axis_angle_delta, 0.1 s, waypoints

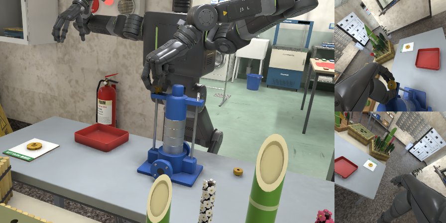R 291 -339 323, 0 0 -100, 100 0 0, 96, tips 15 -12 123, 21 106 124, 4 106 125, -13 107 122, -28 104 102. L 471 188 252, 0 -1 -100, -75 66 0, 19, tips 14 -29 124, 23 -63 126, 6 -63 125, -10 -42 56, -22 -41 52. Base. Camera 1181 615 455, -83 -46 -31, -50 86 7

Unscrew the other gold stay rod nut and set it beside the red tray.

right position: 0.0 0.0 0.0; rotation: -0.57 0.51 -0.64 0.1
left position: -0.1 0.0 0.0; rotation: 0.02 0.00 1.00 33.7; gripper: 0.4; thumb: 0.5 -2.1 -0.6; index: -0.2 1.1 -0.3; middle: -0.1 0.9 -0.4; ring: -0.1 -0.2 -0.1; little: 0.0 -0.1 -0.1
base: -0.1 0.0 0.0
